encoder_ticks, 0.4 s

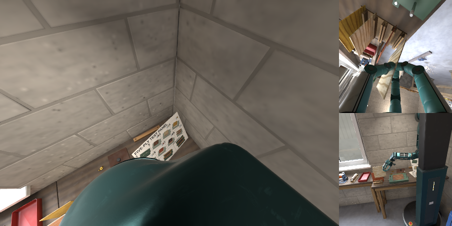R joints -78 -5 102 -41 -63 -71, 221 404 198, 6 64 -77, -99 14 4, 0, tips 0 -10 152, 6 3 150, -5 3 151. Torso joints 835. Base. Camera 83 -45 968, 41 -37 -83, -66 -75 0
1162,1995,3214,1585,1328,1238,0,0,-10,152,6,3,150,-5,3,151,835,0,0,2048

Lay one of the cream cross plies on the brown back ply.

1195,1798,3380,1604,1359,1276,26,0,14,136,-20,-12,128,22,-12,127,835,0,0,2048
